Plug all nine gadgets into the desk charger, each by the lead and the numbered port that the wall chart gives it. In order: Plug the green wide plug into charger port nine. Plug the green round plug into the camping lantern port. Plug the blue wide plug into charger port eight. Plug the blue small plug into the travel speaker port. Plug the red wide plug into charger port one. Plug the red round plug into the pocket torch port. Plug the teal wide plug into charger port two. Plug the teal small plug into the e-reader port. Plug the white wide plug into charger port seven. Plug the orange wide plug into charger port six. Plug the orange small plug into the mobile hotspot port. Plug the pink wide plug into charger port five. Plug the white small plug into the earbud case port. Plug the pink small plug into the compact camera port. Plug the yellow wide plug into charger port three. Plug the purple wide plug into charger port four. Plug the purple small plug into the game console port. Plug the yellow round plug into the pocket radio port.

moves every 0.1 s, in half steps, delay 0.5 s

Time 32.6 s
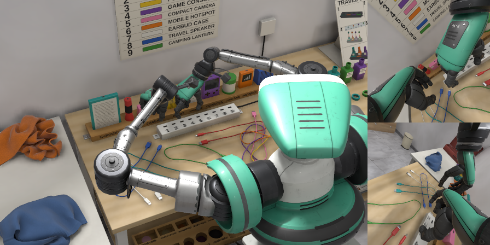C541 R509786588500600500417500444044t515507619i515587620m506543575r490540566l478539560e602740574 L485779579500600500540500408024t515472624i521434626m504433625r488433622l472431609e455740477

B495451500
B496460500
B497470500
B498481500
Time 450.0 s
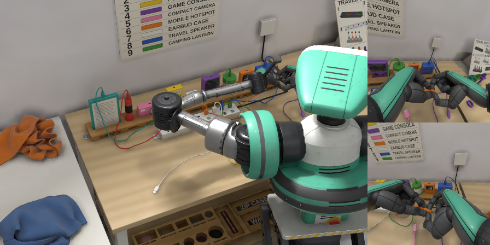C541 R590791628436574481472500596000t517536606i520554607m506545563r490543556l478542551e703767575 L589784627571565528540496409000t515464627i516446626m506456572r490459564l479461557e489752551

Rt501494500i499508500m500500502r500499501l500499501 Lm500500497r500499497l500500498
Rt502491501i499511500m500499505r500499502
Rt502491501i498507500m500500506r500498506l501498505 Lm501500497r499499498l500499498
Rt502493500m500500506r500499504l501499504
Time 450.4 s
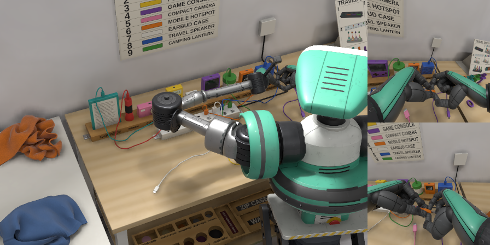C541 R590791628436574481472500596000t516535606i520555608m506545563r490543556l478542551e703767575 L589784627571565528540496409000t514464627i516447626m506456569r490459561l479460555e489752551

Rt503495499i499499500m500500505r500499506
Rm500499504r500499505l500499504 Lm500499499r500499499l500499499
Rt503499499m500499503r500498503
Rt502501499r500500502
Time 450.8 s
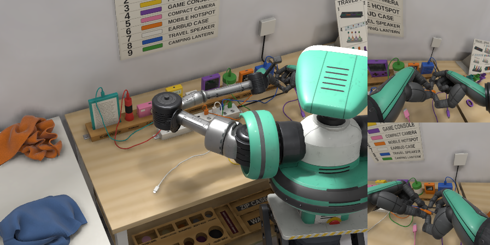C541 R590791628436574481472500596011t516529606i519565607m506544567r490542557l478541552e703767575 L589784627571565528540495408000t514464627i516447626m506456565r491459558l479460553e489752551

Rt501502499l501500501
R504498502t501503499
R508498503t501504499
R514500503t500504499
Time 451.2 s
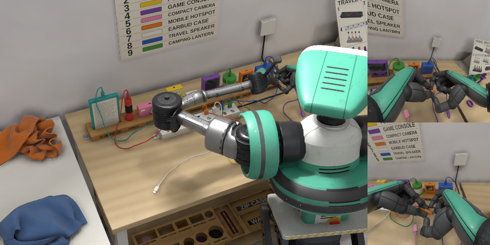C541 R589791628436574481472500596017t518523606i518565607m506544573r490540565l478539557e703767575 L589784627571565528540495408000t513464627i516447626m507455563r490458556l478458551e489752551

R520500506t500503500 L500500500
R528494510 L497496506497500506500e504486507
R538488511t499501501 L491490517495500513500e509476513
R545478513t499502501 L483484532492500524500e516464523
R546470512500500497500 L476480544487500534500
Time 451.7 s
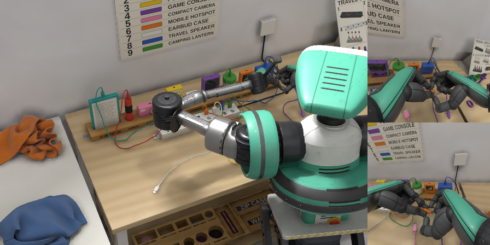C541 R590791628436574481472500596015t519524606i518565607m506543574r490541566l479539559e703767574 L589784627571565528540495409000t513464627i516447626m507455563r490458556l478458551e489752551

R539468507500502492500 L470478555483500543500
R530468502502502485500 L465472565481500550500
R509476495505504476500 L464472569478502553500
R495486488507506469500 L464472569478502553500
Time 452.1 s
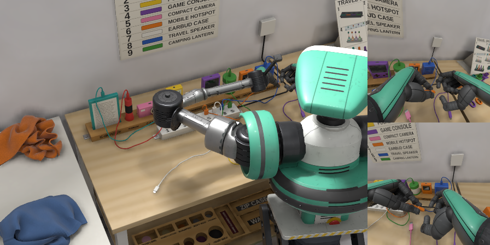C541 R595790630436574481472500596012t518527606i518565607m506543574r490541566l479539559e706765572 L588784629568568527540495409000t512464626i516447626m507455563r490458556l478458551e490750552

R482492484507508466500 L464476567481500550500e577452548
R478494482507508463500 L464482567483500546500
R475494482507508461500 L466492567487500536500
R475494482507510461500 L468506565491500525500
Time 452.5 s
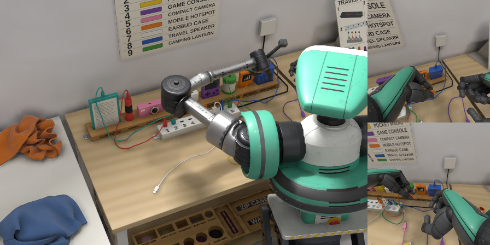C541 R604784631440578483474501596010t518529607i518565607m506543574r490541566l479539559e710761570 L581781639546587518541497409000t512464626i516447626m507455563r490458556l478458551e497741560

R475496482508510462500 L471520560497500514500
R475496482508508462500e436466540 L476528550501500507500
R477496484507506466500 L483532535503500503500
R481494485505506470500 L488530522
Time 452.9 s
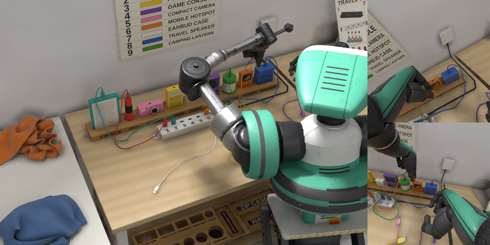C541 R602782629458590489479502598010t518529607i518565607m506543574r490541566l479539559e704757576 L573776653514599504541498409000t512464626i516447626m507455563r490458556l478458551e512732570

R486498488505506479500 L494524511
R490498493503504486500 L498516504
hold
R499500499500500497500
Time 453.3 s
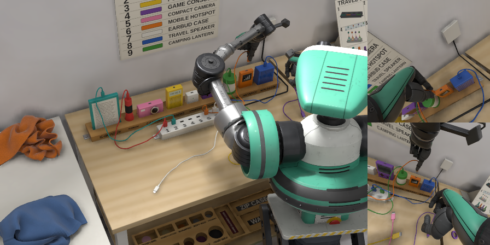C541 R598782626483598496485501599010t518529607i518565607m506543574r490541566l479539559e692752585 L567779665502600499541499409000t512464626i516447626m507455563r490458556l478458551e521734575

hold
hold
hold
hold
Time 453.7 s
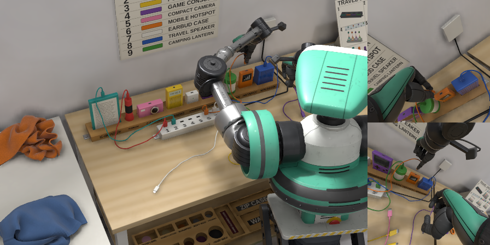C541 R596782624499600500489500599010t518529607i518565607m506543574r490541566l479539559e683748589 L565784668501600500541499409000t512464626i516447626m507455563r490458556l478458551e522736576

L501498499
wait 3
L501500501500496500500
L501502501499490499500
L503506500500484497500
L504508502499478496500
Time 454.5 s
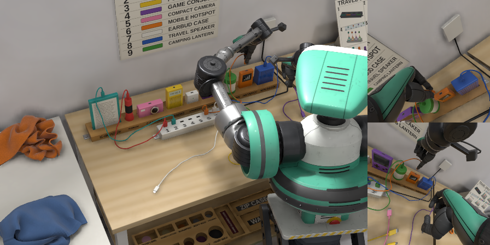C541 R596782624500600500489500599010t518529607i518565607m506543574r490541566l479539559e682748589 L566784668501600500541500409000t512464626i516447626m507455563r490458556l478458551e522736576

L504510502499472496500
L504512502499472496500e527500508
L501514501499478496500
L501512501500484497500
L500508500
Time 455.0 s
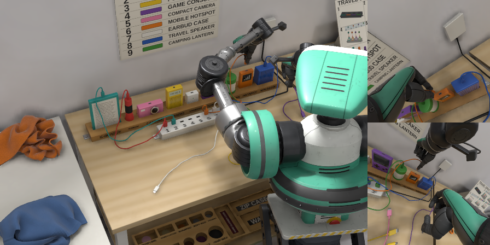C541 R596782624500600500489500599010t518529607i518565607m506543574r490541566l479539559e682748589 L566785668502600500547499411000t512464626i516447626m507455563r490458556l478458551e524737576

L501506499500496500500
hold
L500502500
hold
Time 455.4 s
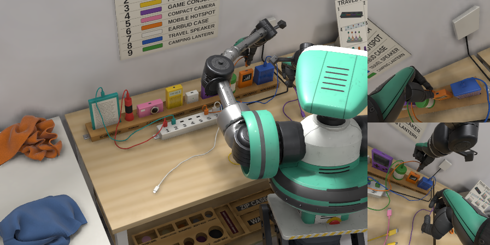C541 R596782624500600500489500599010t518529607i518565607m506543574r490541566l479539559e682748589 L567787668506600500561496421000t512464626i516447626m507455563r490458556l478458551e529737578

hold
hold
L500502500497498500500t504479494i502513495r500499500
L499508501497496500500
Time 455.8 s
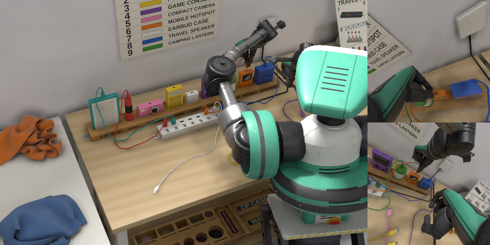C541 R596782624500600500489500599010t518529607i518565607m506543574r490541566l479539559e682748589 L567789668506600500565496424000t512464626i516447626m507455563r490458556l478458551e530738578

L500510500497494500500
L500508500
L500508500500496500500t505477494i502514495
L500508500
L500508500500498500500t506476493i503515494
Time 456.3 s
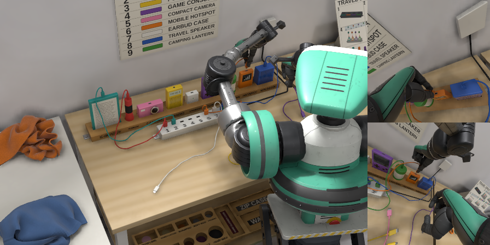C541 R596782624500600500489500599010t518529607i518565607m506543574r490541566l479539559e682748589 L567789668506600500565496424000t512464626i516447626m507455563r490458556l478458551e530738579

L499510499500498500500
L499510499
hold
L500508500
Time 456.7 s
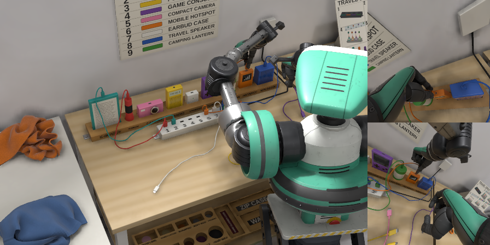C541 R596782624500600500489500599010t518529607i518565607m506543574r490541566l479539559e682748589 L567791669507600499568495427000t510464626i516448626m507455563r490457556l478458551e532739579

hold
hold
hold
L500506500t506481495i499517494
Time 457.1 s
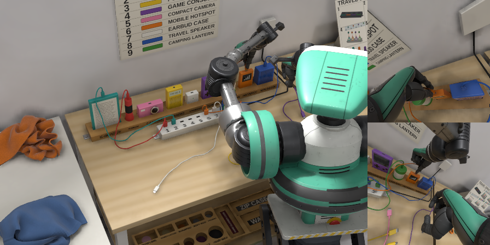C541 R596782623500600500489500599010t518529607i518565607m506543574r490541566l479539559e682748589 L567792669507600499569495427000t510460626i520446627m507455563r490457556l478458551e532740579

L500504500
L500500500500502500500t506482495i499516494
L499494499500504500500
R500498500 L499488499500506500500t507481495
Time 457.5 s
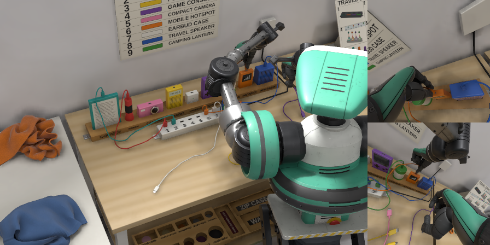C541 R596782623500600500489500599010t518529607i518565607m506543574r490541566l479539559e682748589 L567792669507600499569495428000t510460626i520446627m507455563r490457556l478458551e532740579

L500482500500506500500
L500476500
L500470500t507482495i502515495
L500472500
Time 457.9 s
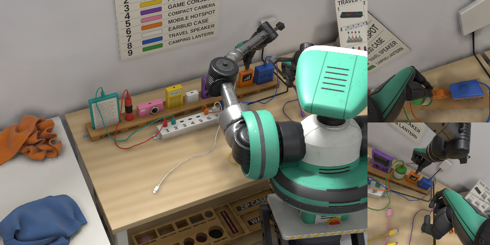C541 R596782624500600500489500599010t518529607i518565607m506543574r490541566l479539559e682748589 L567792669506600499568495427000t509461626i516446626m507454563r490457556l478458551e532740579

L500478500
L501488499
L501494499
hold
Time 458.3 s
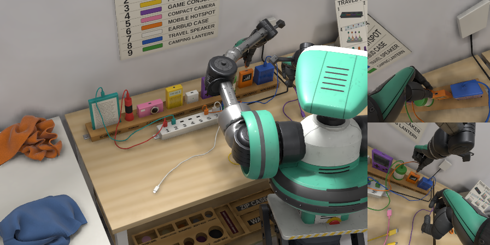C541 R596782624500600500489500599010t518529607i518565607m506543574r490541566l479539559e682748589 L567788669507600499566495425000t509461626i516446626m507455563r490457556l478458551e531739579

hold
hold
R506500500496500504500t500498500i500502500 L500492500
R514500503490500510500 L499484499
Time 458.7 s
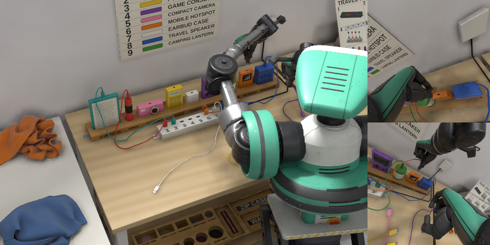C541 R596782624500600500489500599010t518529607i518565607m506543574r490541566l479539559e682748589 L567784669506600499566495425000t508462626i516447626m507455563r490457556l478458551e531737579

R524502505482502516500 L503474492e497482497
R531504507477504522500 L508468482e492476494
R538508508469506529500 L514464468
R539510510465506533500 L520466454499502499500
R539510510463506534500 L525478441497508494500
R538510508462504535500 L525488436496516487500
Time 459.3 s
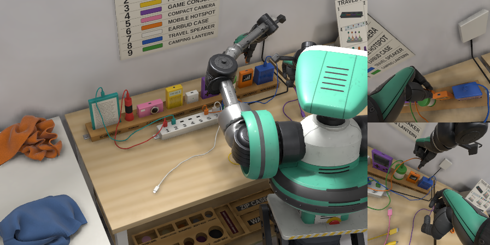C541 R597782624497600497489503599012t518528607i518566608m506543574r490541566l479539559e684749589 L567783669507600499566495425000t508462626i516447626m507455563r490457556l478458551e531736579

R536512510462504535500e541520468 L521496437495526480500
R534514510462506535500 L518502443492534474500
R529514508462506535500 L515506448491542470500
R528518507462506535500 L513510452491546467500t508481495i502513495
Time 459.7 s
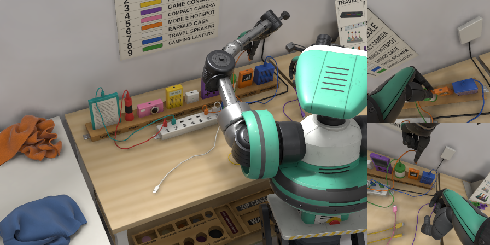C541 R603783625479595478491521597013t518527607i518567608m506543574r490541566l479539559e694754584 L569777663507600499566495425000t508462626i516447626m507455563r490457556l478458551e528732577

R524518508463506534500 L512510454491546464500
R518518505463506534500 L512510454491546464500e446536468
R514518503462504535500 L513510452491548464500e456536470
R513520502462504535500 L514510454491548464500e464540473
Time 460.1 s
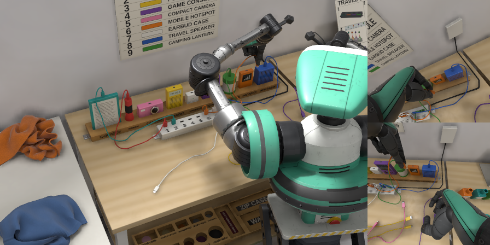C541 R609785626456578456486543589013t518527607i518567608m506543574r490541566l479539559e702758578 L574775650518598494551486415000t508462626i516447626m507455563r490457556l478458551e516732572

R507518502463506534500 L513508455491548464500
R499524496463506531500 L513514455491546464500
R481516488469504529500 L514512457493546463500
R464512479475504523500 L516512458491546464500
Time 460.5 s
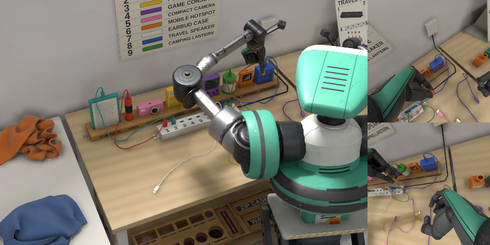C541 R613787627438551441477560576013t518527607i518567608m506543574r490541566l479539559e705764574 L578777640536591480518473405000t509462626i516446626m507455563r490457556l478458551e503739566

R447506470484502515500 L514510459493542469500
R439500464491500508500 L514508465494536473500
R446496468497500503500 L509506475495526480500
R458498476e496500504 L506506483495518486500
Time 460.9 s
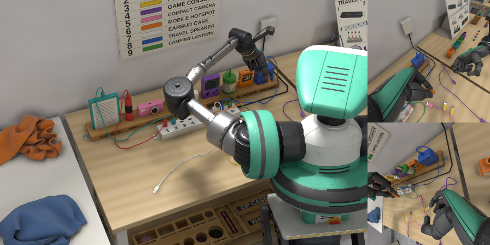C541 R615790627427518434464572560013t518527607i518567608m506543574r490541566l479539559e704771572 L581778630547580461479467408000t509462626i516446626m507455563r490457556l478458551e498747561

R478500488 L503502492
hold
L500498500501500499500
hold
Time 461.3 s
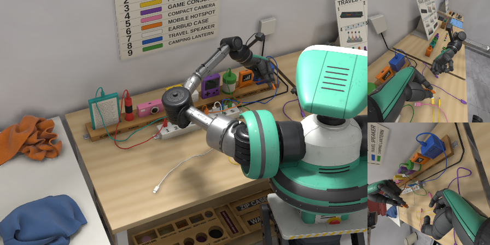C541 R605791621425501434456574551013t518527607i518567608m506543574r490541566l479539559e702777571 L584780621549567444447472420000t509462626i516446626m507455563r490457556l478458551e498756561

L500500500500500500500
R499500499
R494498497
R488498492
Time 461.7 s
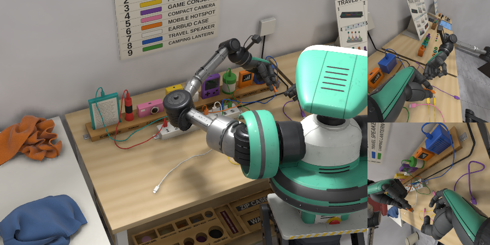C541 R599791618425500434456574551013t518527607i518567608m506543574r490541566l479539559e701777571 L585780619548562439439474425000t509462626i516446626m507455563r490457556l478458551e499758561

R479496487
R471494481
R465492478
R461490479
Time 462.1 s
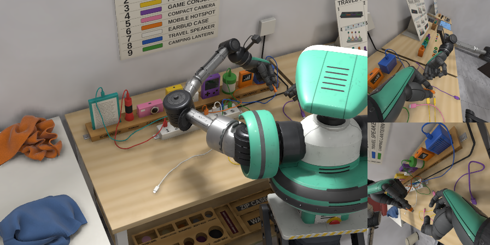C541 R599791618425500434456574551013t518527607i518567608m506543574r490541566l479539559e701777571 L585780619548562439439474425000t509462626i516446626m507455563r490457556l478458551e499759561

R465490483
R471490486
R482494492
R490496495
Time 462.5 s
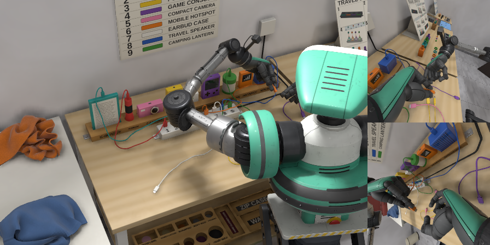C541 R595790615425500434456574551013t518527607i518567608m506543574r490541566l479539559e700777572 L585780619548562439439474425000t509462626i516446626m507455563r490457556l478458551e499759561

R496496498
hold
hold
hold
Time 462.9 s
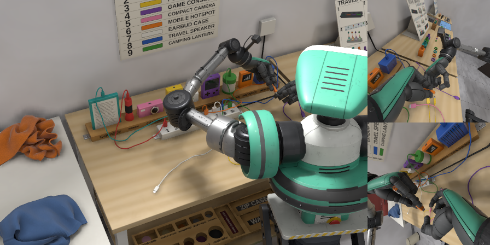C541 R588788612425500434456574551013t518527607i518567608m506543574r490541566l479539559e698778573 L585780619548562439439474425000t509462626i516446626m507455563r490457556l478458551e499759561

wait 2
R497498500
R496498501499502499500
R494494503499504499500
R491492503497506497500
R490492504497506497500
R490492504499504496500
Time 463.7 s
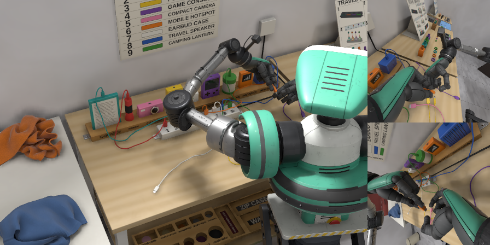C541 R587787612425500434456574551013t518527607i518567608m506543574r490541566l479539559e698778573 L585780619548562439439474425000t509462626i516446626m507455563r490457556l478458551e499759561

R491494503500504497500
R496496501
R497498500499502499500
R500498500
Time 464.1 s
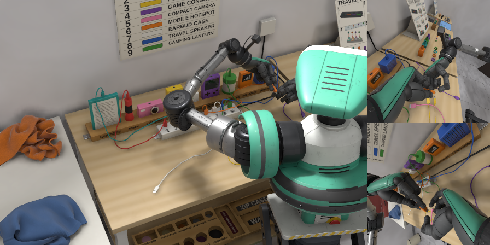C541 R586787612423500436458575551013t518527607i518567608m506543574r490541566l479539559e697777574 L585780619548562439439474425000t509462626i516446626m507455563r490457556l478458551e499759561

hold
hold
hold
R500498500500502500500t500505500i500495500
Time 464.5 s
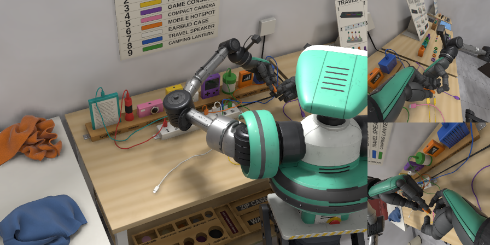C541 R584786613422501438461576551013t518527607i518567608m506543574r490541566l479539559e697776575 L585780619548562439439474425000t509462626i516446626m507455563r490457556l478458551e499759561

R500498500500504497500
R501498499500504497500i500495500
Rt500502500i501495500
Ri501495500
Rt500502500i500498500
Rt500503500i500501500
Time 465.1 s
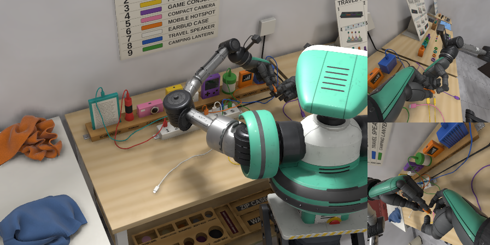C541 R584785613421502439462577551009t518530607i518564608m506543574r490541566l479539559e697776575 L585780619548562439439474425000t509462626i516446626m507455563r490457556l478458551e499759561

Rt500503500
Rt500500499i500498499
R499500499t501502497i501493497m500500498r500500499l500501499
Rt501506496i502490495m500500497r500500497l500500497
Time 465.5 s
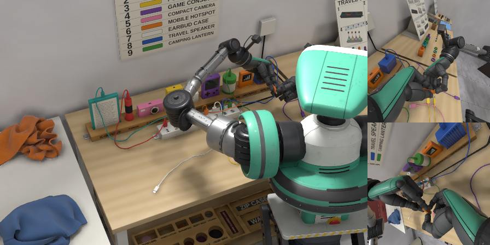C541 R584785613420502440463577552004t518533607i518559608m506543574r490541566l479539559e697776575 L585780619549562439439474425000t509462626i516446626m507455563r490457556l478458551e499759561

Rt501508496m500500497
R500498500i501491496m500500497r500500497l501500497 Lt506482495
Rm500500497r499500497 Lt506488497i502509497m500501502r500501502l500501501
Rm500500497l501501498 Lt505501499i500498499m500502507r500502506l501502505
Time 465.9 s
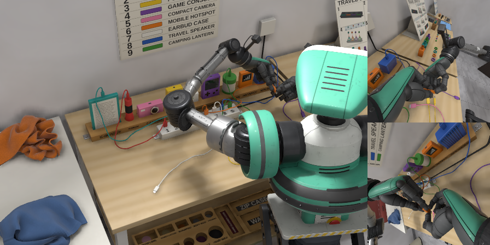C541 R584785613420502440463577552002t517534606i518560608m507543574r490541566l479539559e697776575 L585780619548562439439474425000t509462626i516446626m507455563r490457556l478458551e499759561

Rt501508496i502491495m500500497r500500497l500500498 Lt505509498i499490499m499500508r500502505l500501505
Lt505510498i499489499m499499508r500501507l501502507
Rm500500497r500501497l500500498 Lt503509498i499490499r500501505l500501504
Lt500504500i499496500m500500504r500501503
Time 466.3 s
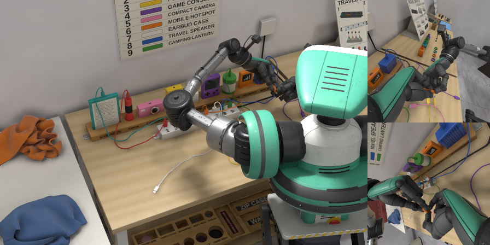C541 R584785613420502440463577552001t518535606i518558608m507543570r491540562l479539556e697776575 L585780619548562439439474425000t510462626i516446626m507455563r490457556l478458551e499759561

Li499500500m500501504r500500501l500500501
Rm500501498r500501498l500501499
Lt500499500
hold
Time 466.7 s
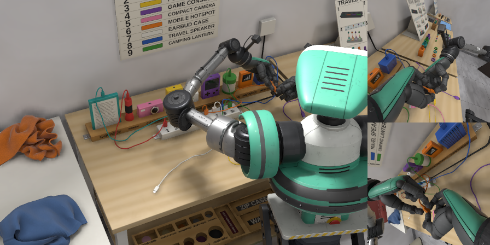C541 R584785613420502440463577552001t518535606i519558608m507543566r490540559l479539553e697776575 L585780619548562439439474425009t515470624i516436625m506456572r490459564l479461558e499759561

hold
Rm500501500r499501500l500501500
Lm500500499
hold
hold
